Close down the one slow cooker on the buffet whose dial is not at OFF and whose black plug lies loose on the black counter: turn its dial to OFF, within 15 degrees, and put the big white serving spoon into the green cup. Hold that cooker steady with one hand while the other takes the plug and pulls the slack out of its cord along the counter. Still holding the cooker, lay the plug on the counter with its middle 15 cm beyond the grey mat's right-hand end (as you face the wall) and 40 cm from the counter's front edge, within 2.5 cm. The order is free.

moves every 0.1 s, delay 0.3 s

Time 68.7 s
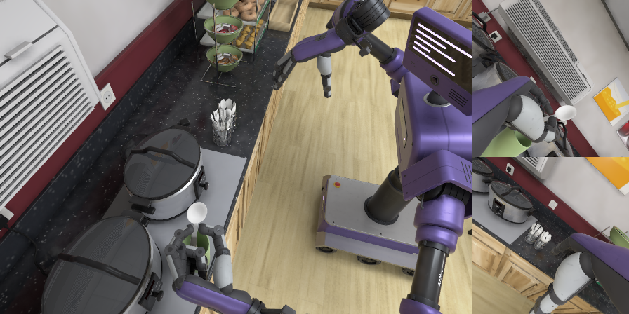C551 R566670476500600500404500527168t526481716i537682718m507683719r478684713l451681680e627648571 L474671329480488597597513522000t529437696i532401698m511421610r483424598l461426588e633737269

L501501486503500495500t502488495i502512494
L503502487502500495500t502486494i503514493
L503502487502501495500
L503503488502501495500
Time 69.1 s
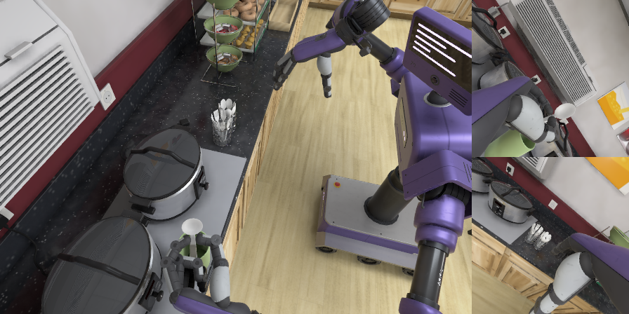C551 R566670476500600500404500527168t526481716i537682718m507683719r478684713l451681680e627648571 L472672321480485597598502521000t529437695i531401698m511421610r482425598l461426589e632735269

L502507491502501495500
L502510494502500496500
L501516502501500498500
L501522509
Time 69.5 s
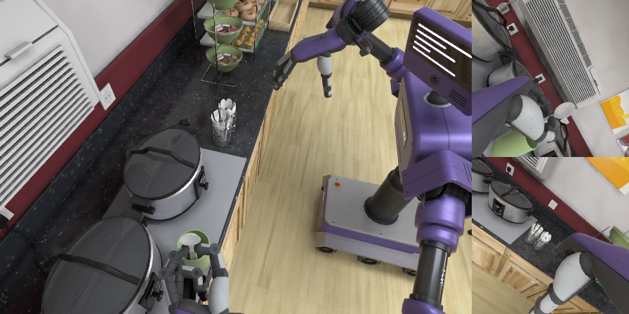C551 R566670476500600500404500527168t526481716i537682718m507683719r478684713l451681680e627648571 L472673316480483596598494520000t529437695i532401699m511421610r482425598l461426589e633733268

L501524510
L502521506t502488495i501512493e493514507
L503519503499501500500t503486495i502514493
L503518502
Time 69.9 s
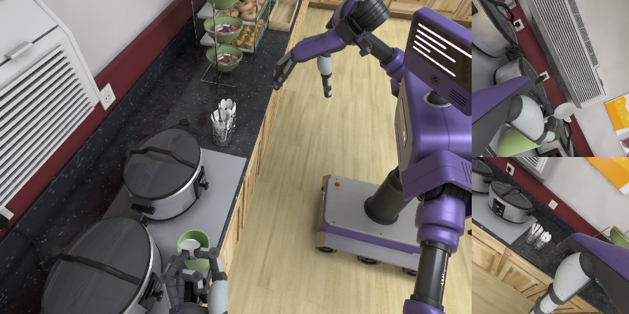C551 R566670476500600500404500527168t526481716i537682718m507683719r478684713l451681680e627648571 L471679317479483596598490519000t529437695i532401699m511421610r482425598l461426589e634735268

L502518501499500500500t503486494
L502517501499500500500t502490496i501510495m500500499
L502509501t501494497i500506497r500499499
Lt502493497i501507496r500500499
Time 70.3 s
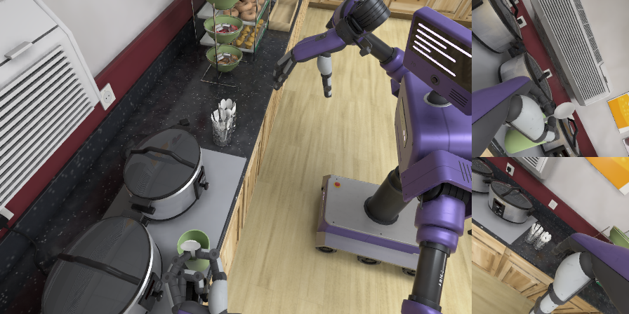C551 R566670476500600500404500527168t526481716i537682718m507683719r478684713l451681680e627648571 L471688319479483596598491519000t529437696i532401698m511421610r482425598l461426589e635740269

Lt502491496i502509495
L503499499t502492497i502508496
L503500499t501494497i501506497
Ri498500500m500488500r500497500
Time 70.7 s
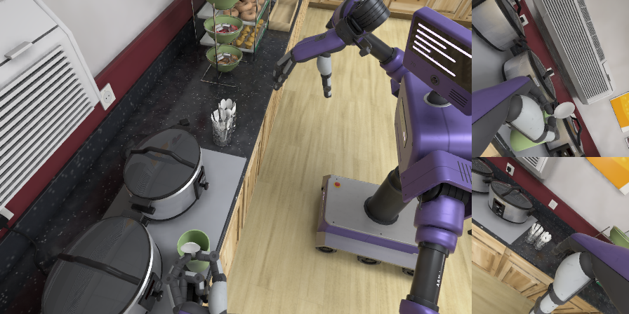C551 R566670476500600500404500527168t526481716i537682718m507683719r478684713l451681680e627648571 L471693320479484596598491519000t529437696i531401698m511421609r482424598l461426588e635743270

Ri495500500m500455491r500466500l501486507
Ri492500499m501413458r501411475l506438509 Lm500500501
Ri492500499m503411421r504394424l512395475
Rm504446431r503430409l510408430
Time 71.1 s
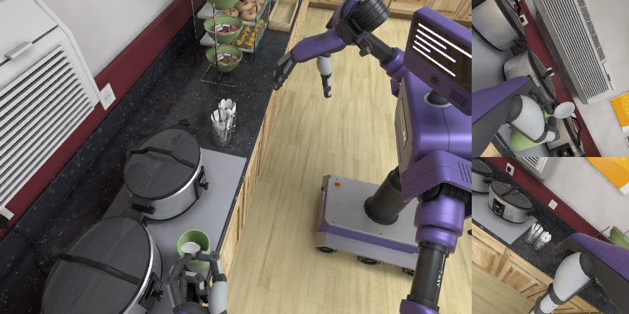C551 R566670476500600500404500527168t526482716i536682718m507681719r478683713l451681680e627648571 L471693320479484597598491519000t530437696i531401698m511421609r482425597l461426588e635743270

Rm502483462r502477439l506456419
Rm501496488r501499481l500493452
Rm501499491r501500496l500501483 Lr500500499
Rr501500496l501501495 Lr501500499
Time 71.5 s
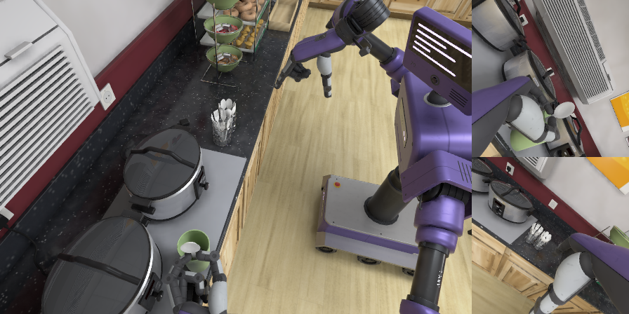C551 R566670476500600500404500528123t526481716i527682717m510579646r481570642l462574656e627648571 L471693320479484597598491519000t530437695i531401698m511421610r482425597l461426588e635743270

Rl501501497 Lr500499500l500500501
Rr500500496 Lr500499500
hold
Rt500502501i500494502r500501497
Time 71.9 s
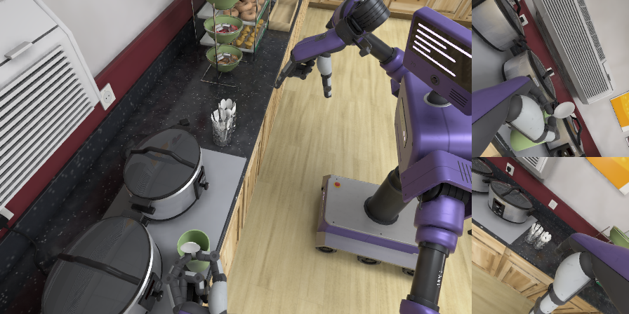C551 R566670476500600500404500527122t526481716i527682717m511576631r482570620l462568606e627648571 L471693320479484597598491519000t530437695i531401698m511421610r483425597l461426588e635743270

R498499501t500510501i500483502e499504505 L503500499501500500500
R493500503499501501500t500513502i500482502e501502508 L503500499503500500500
R488500505497502502500t500513501i500487500e503500513 L502501499505500501500
R484500507496502502500i500489500e505498516 L502501500505500501500t501495498i501505497r499500500
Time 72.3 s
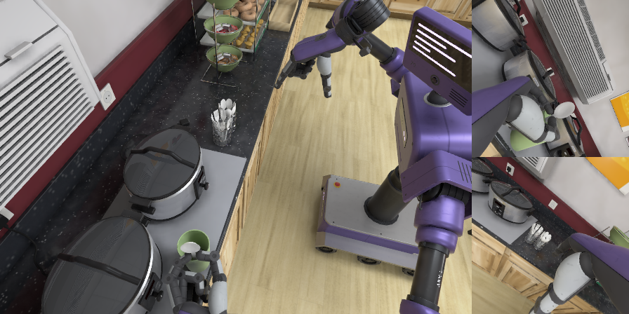C551 R566670476500600500404500527116t526483716i527674719m511576630r483570616l462568605e628647571 L471693320479484597598491519000t530437695i531401698m511421610r483424598l461426589e635743270

R480499509495503502500t500504500i500489500e508494518 L503500499504500501500t500498499i500502499e489515511
R477499510494503503500i500488500e511491519 L503498499t500501500i500499500r500500499
R475499511494503504500t500503498i500489500e512490519 Lt500502500i500498500r501500500
R474500512494504505500t499510500i499489500e512491517 Lt500503500i500496500
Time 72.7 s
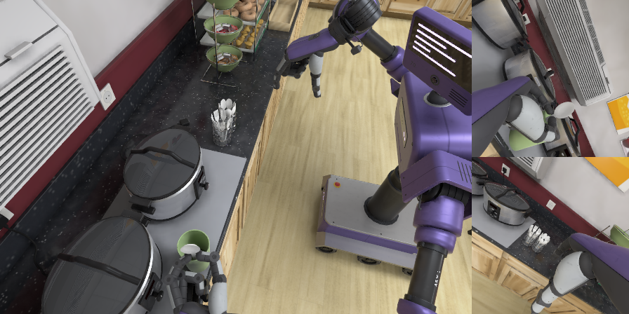C551 R559671478499600497405500530093t527498721i527658720m511576630r483570616l462568605e630644575 L471693319480478595598490519000t530437695i531401698m511421610r482424598l461426589e635746271

R474500512493504505500t499511500i499488500e506499516 Lt500509500i499490500m500502507r500501503l500501503
R474500512494504505500t500511500i500488500e498510514 Lt499516501i498483500m500501510r500506506l501504508
R473501513494504505500t500510500i500488500e492516511 Lt498517507i496481507m500501510r499502508l503506508
R473501512494504505500t500511500i500487500e491518510 Lt497515507m500500510r499501505l501502506
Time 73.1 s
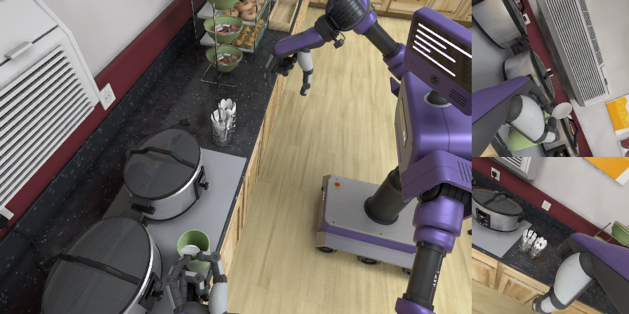C551 R547671482495599489406499535079t526504718i526643720m511576630r483570616l462568605e637637580 L471693319480477595598490519004t530440695i531398698m511421610r483424598l461426589e634749272

R474501511494504505500t500511500i500488500e491518509 Lt498506504m500501509r500501504l501499505
R475501510494504504500t500511500i500494500e491518508 Lt500502502m500501508r500500503l501500506
R474501511494504505500t500511500i500496500 L504497492498500501500r500500503l502502505
R473502512495504505500t500511500 L506493482495500501500r500500504l501500502
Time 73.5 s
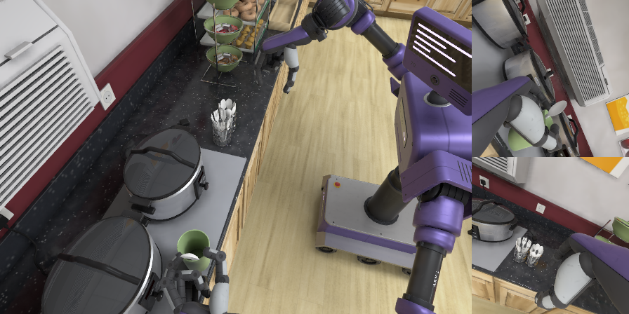C551 R535672487490598481408498540058t526517718i526627720m511576630r483570616l462568605e637639585 L471693319479477595598490519034t527460702i527377705m511423624r482428606l462431598e635748272

R474502511495504504500t500512500 L508490474492500500500l501500501
R474501510494504504500t500513500 L510486471490500501500t499500500i499499502r500500504l500500501
R475501511494504505500t501508499i501492498m499500499r500500499l501500499e491517504 L509482476489500501500t499505510i499493514r500500504
R477502511495504505500t500503500i500499500m499500500r500501500l501500500e492515503 L506479484488500500500t502514513i500488512
